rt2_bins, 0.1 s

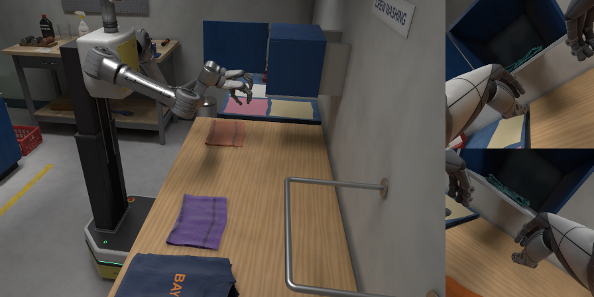R 661 127 1057, 40 10 -91, 91 7 41, 24, tips 15 31 134, 25 70 135, 6 71 135, -11 71 131. L 660 302 1057, 61 -1 -79, -79 -4 -61, 24, tips 15 -30 135, 25 -71 136, 7 -71 136, -11 -71 131. Base. Camera 802 -1524 1749, -13 85 -51, 99 15 1

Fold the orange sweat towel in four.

0 127 126 117 127 132 127 196 128 128 128 128 128 128 128 128 128 128 128 128 127 129 116 128 138 129 195 128 128 128 128 128 128 128 128 128 128 128 128 128 128 128
